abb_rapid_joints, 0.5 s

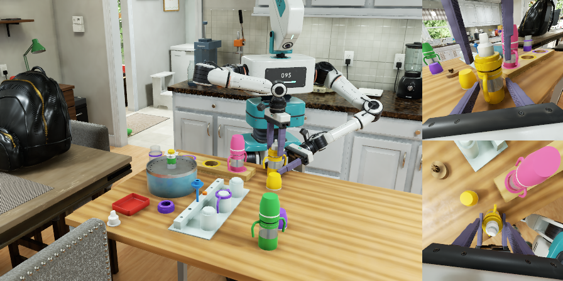R joints 105 38 -106 114 -81 80 154, 403 -142 119, 0 0 -100, -99 -15 0, 73. L joints 63 27 -108 103 -58 -13 -61, 404 -145 35, 27 -92 -27, -96 -28 0, 75. Torso joints 400. Base. Camera 1866 -760 715, -92 22 -33, 23 97 0
T_ROB_R: MoveAbsJ [105.5,38.3,-105.5,113.7,-81.1,80.0,154.2], vmax, fine, tool0;
T_ROB_R: g_MoveTo 73.2;
T_ROB_L: MoveAbsJ [62.6,27.4,-107.9,102.9,-57.9,-12.9,-61.1], vmax, fine, tool0;
T_ROB_L: g_MoveTo 75.1;
Set_torso [399.6];
Set_base [0.0,0.0,0.0];

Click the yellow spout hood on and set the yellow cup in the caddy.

T_ROB_R: MoveAbsJ [110.3,40.4,-99.8,109.7,-73.2,86.2,146.6], vmax, fine, tool0;
T_ROB_R: g_MoveTo 77.2;
T_ROB_L: MoveAbsJ [66.1,41.8,-109.2,114.5,-58.8,-9.3,-61.5], vmax, fine, tool0;
Set_base [0.1,0.0,0.0];
